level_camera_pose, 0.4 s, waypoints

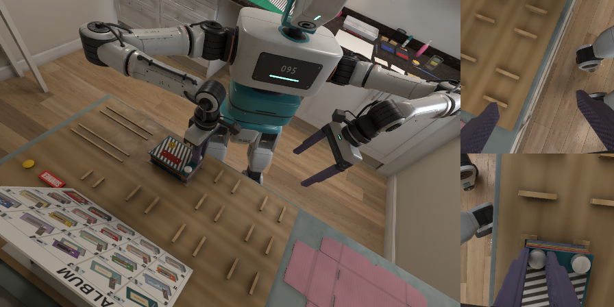R 35 612 432, 0 100 0, -51 0 -86, 24. L 353 521 382, -34 94 -1, -3 -1 100, 109. Camera 684, 18 78 59, 97 -23 0
R509653358500600500449500414024 L588630345466594499497499600109

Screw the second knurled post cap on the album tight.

R508653358500600500410500456000
